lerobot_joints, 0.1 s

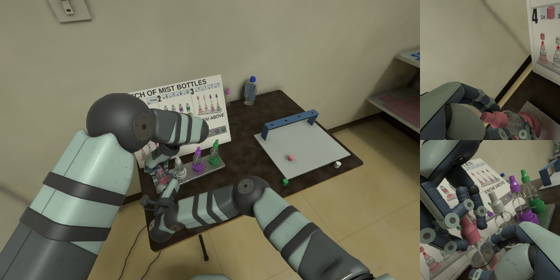R joints 70 -18 58 74 18 91 39, 496 182 56, 73 64 -24, 66 -75 0, 27, tips 13 19 104, 20 58 105, 5 59 105, -8 37 46. L joints 118 -14 22 79 66 -47 87, 494 180 104, 1 0 -100, 32 -95 0, 23, tips 13 -21 105, 20 -56 106, 6 -57 106, -8 -34 55. Torso joints 665. Base. Head 0 48. Camera 134 1 661, 67 0 -75, 0 -100 0
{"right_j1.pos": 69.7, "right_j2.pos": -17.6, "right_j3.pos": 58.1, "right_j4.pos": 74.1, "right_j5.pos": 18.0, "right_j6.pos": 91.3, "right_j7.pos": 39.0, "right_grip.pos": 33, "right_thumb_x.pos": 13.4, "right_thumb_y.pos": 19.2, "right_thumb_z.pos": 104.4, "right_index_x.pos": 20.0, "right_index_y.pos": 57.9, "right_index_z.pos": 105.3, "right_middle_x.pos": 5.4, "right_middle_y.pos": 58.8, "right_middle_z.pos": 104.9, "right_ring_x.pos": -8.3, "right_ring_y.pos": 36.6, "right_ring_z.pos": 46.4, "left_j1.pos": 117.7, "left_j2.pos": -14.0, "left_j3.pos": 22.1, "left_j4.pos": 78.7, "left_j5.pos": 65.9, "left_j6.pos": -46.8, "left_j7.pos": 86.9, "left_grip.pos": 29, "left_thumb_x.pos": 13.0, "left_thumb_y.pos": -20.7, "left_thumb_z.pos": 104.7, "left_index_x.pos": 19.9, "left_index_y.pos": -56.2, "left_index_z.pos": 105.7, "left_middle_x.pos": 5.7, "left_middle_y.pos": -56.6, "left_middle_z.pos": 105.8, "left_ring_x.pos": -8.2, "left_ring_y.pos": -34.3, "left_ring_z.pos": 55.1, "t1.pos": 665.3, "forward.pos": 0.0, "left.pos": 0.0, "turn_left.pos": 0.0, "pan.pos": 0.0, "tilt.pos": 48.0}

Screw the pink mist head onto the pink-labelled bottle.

{"right_j1.pos": 69.7, "right_j2.pos": -17.7, "right_j3.pos": 58.1, "right_j4.pos": 74.1, "right_j5.pos": 18.0, "right_j6.pos": 91.3, "right_j7.pos": 39.0, "right_grip.pos": 14, "right_thumb_x.pos": 14.8, "right_thumb_y.pos": 44.2, "right_thumb_z.pos": 96.5, "right_index_x.pos": 19.2, "right_index_y.pos": 47.7, "right_index_z.pos": 102.7, "right_middle_x.pos": 4.9, "right_middle_y.pos": 47.8, "right_middle_z.pos": 101.1, "right_ring_x.pos": -8.3, "right_ring_y.pos": 36.2, "right_ring_z.pos": 46.8, "left_j1.pos": 117.7, "left_j2.pos": -14.0, "left_j3.pos": 22.1, "left_j4.pos": 78.7, "left_j5.pos": 65.9, "left_j6.pos": -46.8, "left_j7.pos": 86.9, "left_grip.pos": 3, "left_thumb_x.pos": 13.0, "left_thumb_y.pos": -25.7, "left_thumb_z.pos": 104.7, "left_index_x.pos": 19.9, "left_index_y.pos": -49.7, "left_index_z.pos": 105.7, "left_middle_x.pos": 5.7, "left_middle_y.pos": -50.6, "left_middle_z.pos": 105.8, "left_ring_x.pos": -8.2, "left_ring_y.pos": -34.2, "left_ring_z.pos": 54.7, "t1.pos": 665.3, "forward.pos": 0.0, "left.pos": 0.1, "turn_left.pos": 0.0, "pan.pos": 0.0, "tilt.pos": 48.0}
